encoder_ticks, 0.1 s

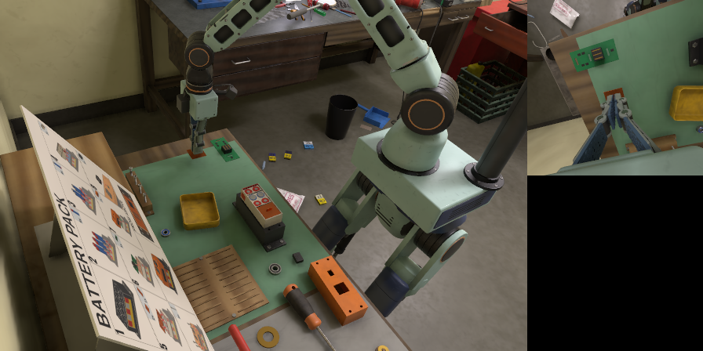R joints 56 42 17 98 -18 41 -29, 409 -364 59, 2 -3 -100, 2 100 -2, 1. Torso joints 371. Base. Camera 790 469 795, -44 -60 -67, -85 51 11
2687,2521,2240,3163,1848,2518,1716,1,371,0,0,2048

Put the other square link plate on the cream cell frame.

2662,2451,2248,3260,1860,2492,1752,0,371,0,0,2048
